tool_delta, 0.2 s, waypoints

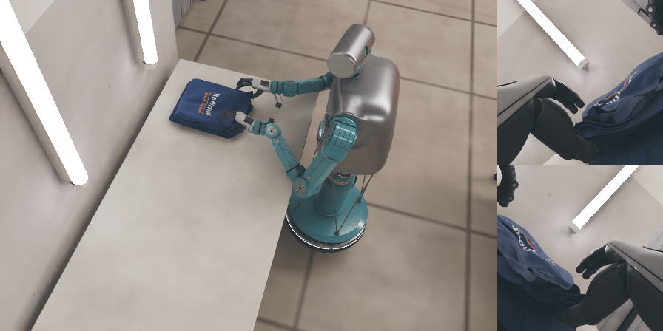R 44 1641 1548, -72 68 13, -67 -73 11, 62, tips 15 7 124, 21 85 125, 4 84 125. L -20 1643 1357, -68 68 27, 64 73 -25, 63, tips 15 -7 124, 21 -85 125, 4 -85 125. Base. Camera 1726, 3 83 56, 100 -4 0

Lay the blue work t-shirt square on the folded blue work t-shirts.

R500503497500500500498t500502500i500500500m500500500 L500497497500500500498t500498500i500500500m500500500
